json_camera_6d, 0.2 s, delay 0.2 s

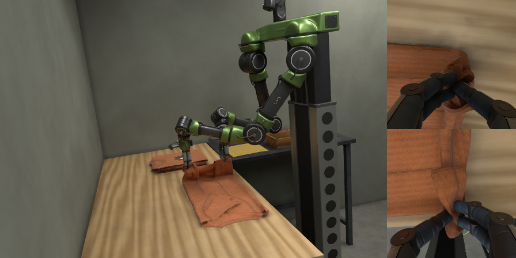R 168 160 1801, 7 98 19, -20 -17 97, 0, tips 0 -6 144, 12 11 146, -12 12 146. L -33 190 1765, 12 97 19, -19 -17 97, 0, tips 0 10 144, 12 -1 146, -12 -1 145. Base. Camera 646, -12 -97 -20
{"right": {"position": [0.168, 0.160, 1.801], "rotation": [-0.978, 0.102, -0.182, -0.197, -0.172, 0.965], "gripper": 0.000, "thumb": [0.000, -0.006, 0.144], "index": [0.012, 0.011, 0.146], "middle": [-0.012, 0.012, 0.146]}, "left": {"position": [-0.033, 0.190, 1.765], "rotation": [-0.975, 0.152, -0.163, -0.188, -0.169, 0.967], "gripper": 0.000, "thumb": [0.000, 0.010, 0.144], "index": [0.012, -0.001, 0.146], "middle": [-0.012, -0.001, 0.145]}, "base": [0.000, 0.000, 0.000]}

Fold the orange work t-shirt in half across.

{"right": {"position": [0.164, 0.125, 1.794], "rotation": [-0.978, 0.102, -0.182, -0.198, -0.172, 0.965], "gripper": 0.000, "thumb": [0.000, 0.024, 0.123], "index": [0.012, -0.014, 0.132], "middle": [-0.012, -0.013, 0.133]}, "left": {"position": [-0.038, 0.155, 1.758], "rotation": [-0.975, 0.152, -0.163, -0.188, -0.169, 0.967], "gripper": 0.000, "thumb": [0.000, -0.020, 0.124], "index": [0.012, 0.025, 0.129], "middle": [-0.012, 0.022, 0.131]}, "base": [0.000, 0.000, 0.000]}
